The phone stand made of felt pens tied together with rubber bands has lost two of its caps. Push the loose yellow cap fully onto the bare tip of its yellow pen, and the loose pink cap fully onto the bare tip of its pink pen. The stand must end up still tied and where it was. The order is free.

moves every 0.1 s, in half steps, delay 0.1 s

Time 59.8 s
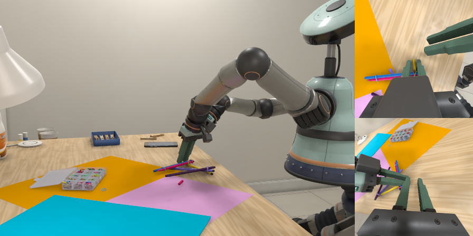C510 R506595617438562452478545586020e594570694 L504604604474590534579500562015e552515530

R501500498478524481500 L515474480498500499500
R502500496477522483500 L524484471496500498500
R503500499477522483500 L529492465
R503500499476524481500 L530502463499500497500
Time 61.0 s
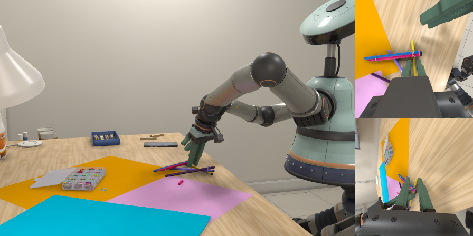C510 R507595616439563452543578546020e595578690 L512605593476592531579500562015e559518519

R500500500495504496500
L500500500
hold
hold
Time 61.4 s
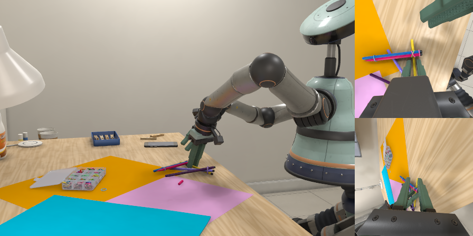C510 R507595616439562452549578538020e595579689 L512606593476592531579500562015e559518520

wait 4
L500500500500500500485
hold
hold
hold
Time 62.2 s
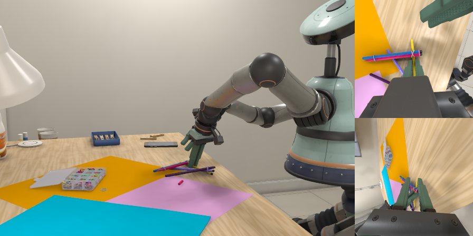C510 R507595616439562452549578538020e595579689 L512606593476592531579500562007e559518520

R502500496
R505506483 L500494500
R507510470 L500490500
R502514466 L500486500
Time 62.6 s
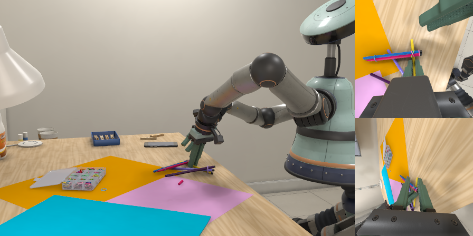C510 R507596613439562452549578538020e595579688 L513605593476592531579500562007e559518519

R497518468 L500484500
R489522471 L500484500
R484522476 L500488500
R486518483 L500494500
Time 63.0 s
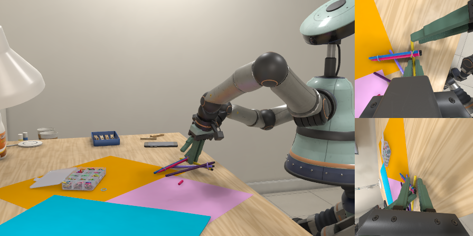C510 R506600607439562452549578539020e594580683 L512602593476592531579500562007e560518519

R489512491
R492508494
R493506495
hold
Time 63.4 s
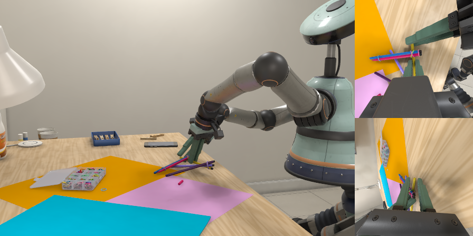C510 R503602605439562452549578539020e593580679 L512602593476592531579500562007e560518518

hold
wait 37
R500502500
R501504498500500500480
hold
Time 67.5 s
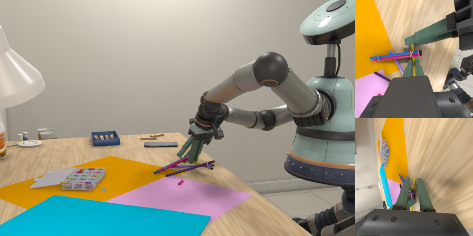C510 R503602604438562452549578539020e593580679 L513602593476592531579500562007e560518518

hold
hold
hold
R500498500503504503500
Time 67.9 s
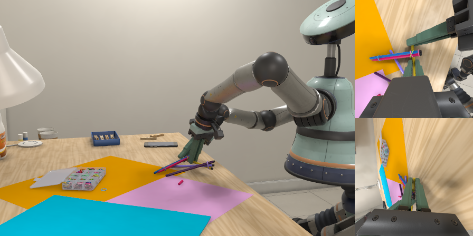C510 R503603604439562452549578539008e593580678 L513602593476592531579500562007e560518518

R502498501505510504500
R503498499503508503500
R503500497
hold
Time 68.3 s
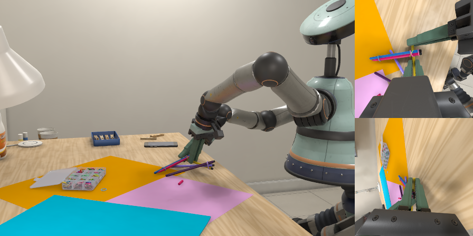C510 R504603604435562456549578538007e594581678 L513602593476592531579500562007e560518518

hold
hold
hold
hold
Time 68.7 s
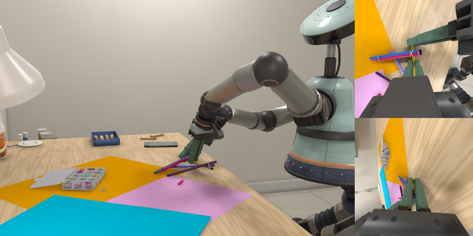C510 R504603604435562456549579538007e594581678 L513602593476592530579500562007e560518518

hold
hold
R502498496
hold
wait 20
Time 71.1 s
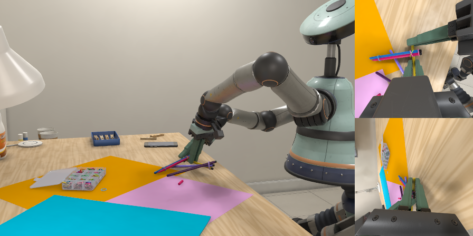C510 R504603604435562457549578538007e594581678 L513602593476592530579500562007e561518518

hold
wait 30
R504500495
R505500493
R507500490
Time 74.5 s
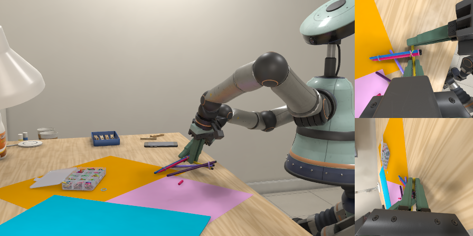C510 R504603604434562457549579538007e594581678 L513602593476592530579500562007e561518518

R507500488
hold
hold
hold
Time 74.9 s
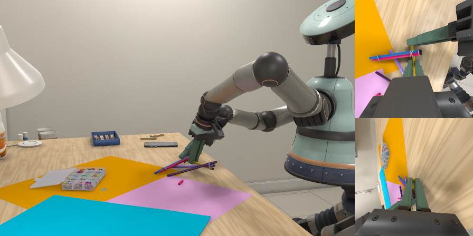C510 R504603604434562457549578538007e594581678 L513602593477593530579500562007e561518518

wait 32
R507498490 L495496507
R509498489
R510498487 L492496508
R509498484 L492494509
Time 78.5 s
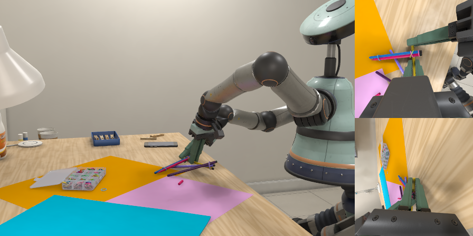C510 R504603604434562457549578538007e594581678 L513602593477593530579500562007e560518519

hold
hold
hold
hold
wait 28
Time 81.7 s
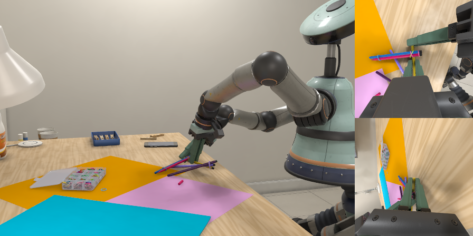C510 R504603604434562458549578538007e594581678 L513602593477593529579500562007e560517519

hold
hold
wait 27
R507498488 L493496506
R503498493 Le501496503
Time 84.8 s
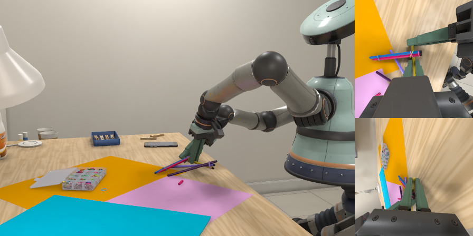C510 R504603604434562458549578538007e594581678 L513602593477593529579500562007e560517519

R498496499 L494498504
R497496503
R497498503 L497500501
R497500503
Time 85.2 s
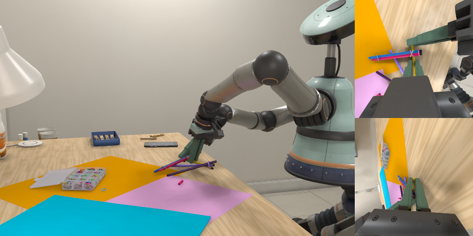C510 R504603604435562456549579538007e594581678 L513602593476592530579500562007e561517519

hold
R499500502
hold
hold
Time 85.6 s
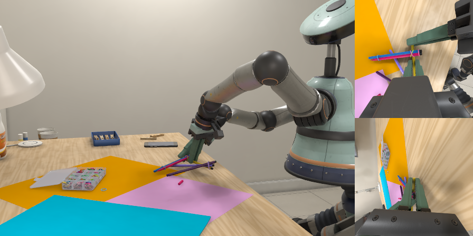C510 R503602604435562456549579538007e594581678 L512602593476592531579500562007e561517519

hold
hold
hold
hold
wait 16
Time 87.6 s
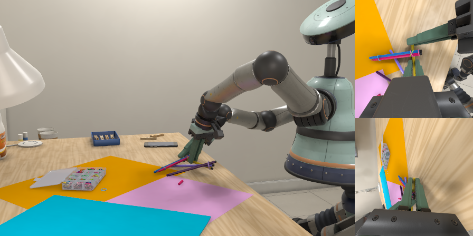C510 R503602605435562456549579538007e594581678 L513602593476592531579500562007e561517519

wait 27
R494500508502500501500
R486498516504498502500
R478498525
R475500533
R473500536
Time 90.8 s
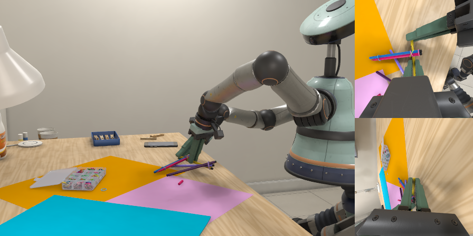C510 R501602608435562456548578540007e593580679 L513602593476592531579500562007e561517519

R475500533
R485500520
hold
hold
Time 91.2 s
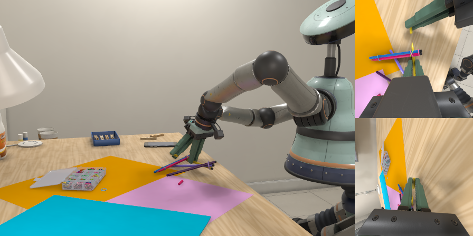C510 R496602614435562456548578540007e593578680 L513602593476592531579500562007e561517519

hold
hold
hold
hold
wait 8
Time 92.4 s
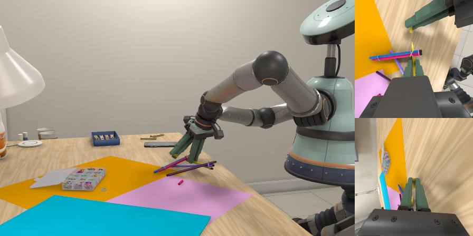C510 R496602614435562456548578540007e593578680 L513602593476592531579500562007e561517519

hold
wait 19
R510500487
R519500478
R519500478
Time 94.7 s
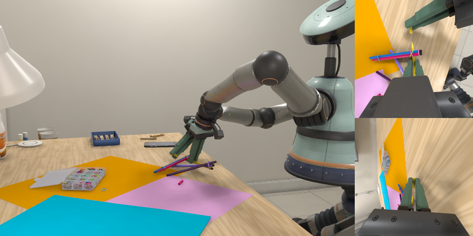C510 R497602613435562456548578540007e593578680 L513602593476592531579500562007e561517519

R514500482e499498502
R512500483
R510500487
R511502485
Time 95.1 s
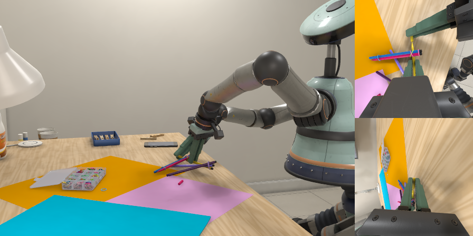C510 R500602609435562457548578540007e593579680 L513602593476592531579500562007e561517519

R511500485
R510500487
R509500489
R508500491
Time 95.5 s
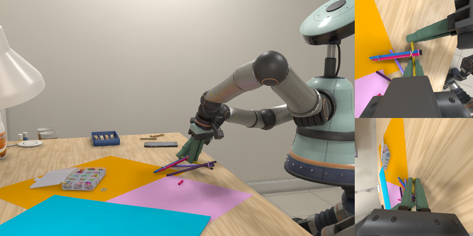C510 R502602606435562456548578540007e593579679 L513602593476592531579500562007e561517519

R506500492
R505500493
R505500493
R505500493
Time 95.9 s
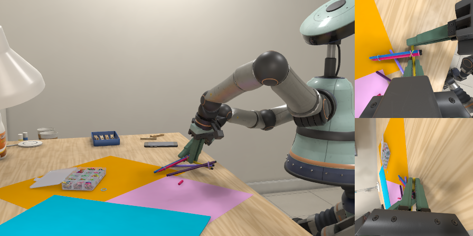C510 R504602604435562457548578540007e593580679 L513602593476592531579500562007e561517519

R506500492
R506500492
R506498492
R506498492
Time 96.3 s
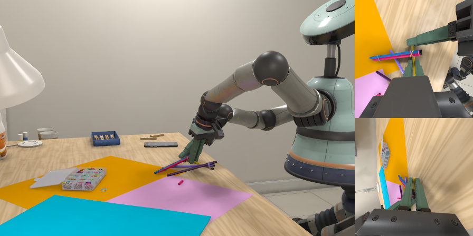C510 R504603604434562457548578540007e593580679 L513602593477592530579500562007e561517519

hold
hold
hold
R506498492
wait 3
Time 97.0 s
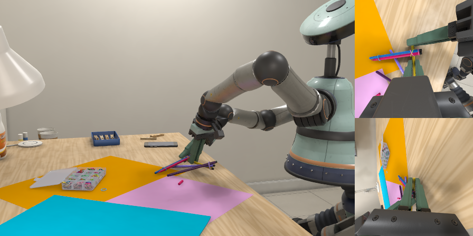C510 R504603604434562458548578540007e593580679 L513602593477593530579500562007e561517519

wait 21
R502498495
R499498497
R498498499
R497498501
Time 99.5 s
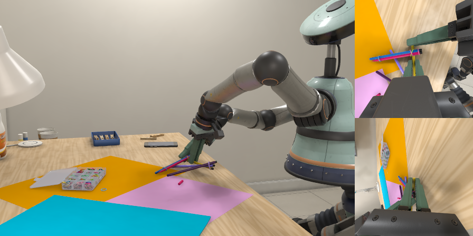C510 R504603604435562457548578540007e593580679 L513602593476592530579500562007e561517519

R499498502
R499500502500500500510
R500500500500500500508
hold
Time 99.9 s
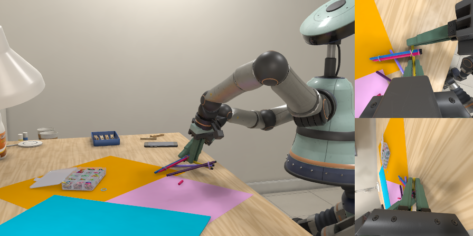C510 R504602604435562457548578540012e593580679 L513602593476592531579500562007e561517519

hold
hold
hold
hold
